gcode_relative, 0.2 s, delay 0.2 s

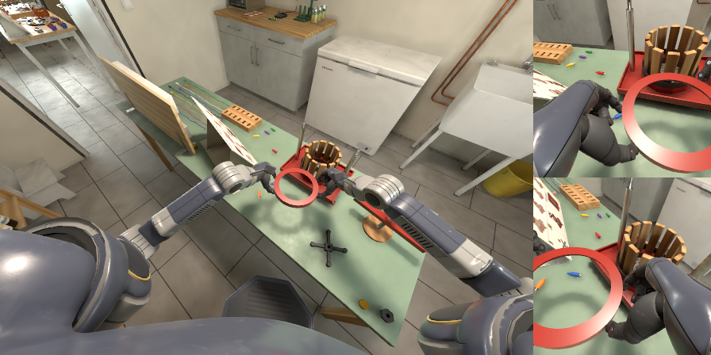R 481 -123 918, -2 45 -89, 100 5 0, 33, tips 14 13 124, 15 80 125, 6 44 74, -10 40 66, -22 39 60. L 475 42 920, 2 -49 -87, -100 -4 0, 33, tips 14 -14 124, 15 -80 126, 6 -44 74, -10 -41 66, -21 -39 60. Base. Camera 105 11 1470, 58 9 -81, 15 -99 0

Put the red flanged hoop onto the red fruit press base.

T1 G91 G1 X30.7 Y-14.2 Z32.0 A-2.7 B-0.2 C3.1 S30.1
T2 G91 G1 X22.8 Y-16.1 Z32.6 A0.3 B-0.2 C3.0 S15.0
T2 M100 (thumb) 0.2 4.0 0.6
T2 M100 (index) 0.0 -3.6 0.7
T2 M100 (middle) 0.0 -0.1 -1.8
T2 M100 (ring) -0.9 0.0 -1.7
T2 M100 (little) 0.8 -0.1 -1.8
